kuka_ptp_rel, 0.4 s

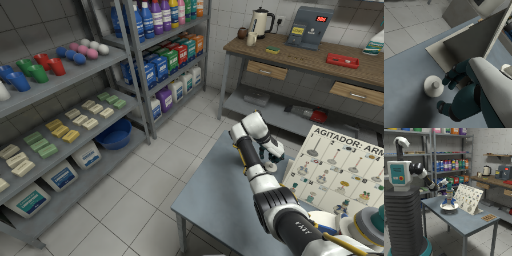R joints 32 20 59 -18 -103 107, 450 -504 78, 0 0 -100, -52 -85 0, 30, tips 15 24 124, 23 69 125, 6 69 125, -10 40 66, -21 39 60. Torso joints 348. Base. Head -18 42. Camera 89 -30 733, 68 -23 -70, -31 -95 1

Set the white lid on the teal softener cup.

PTP_REL {A1 -0.44, A2 1.92, A3 -5.59, A4 2.00, A5 5.75, A6 1.29}
GRIP(30.0)
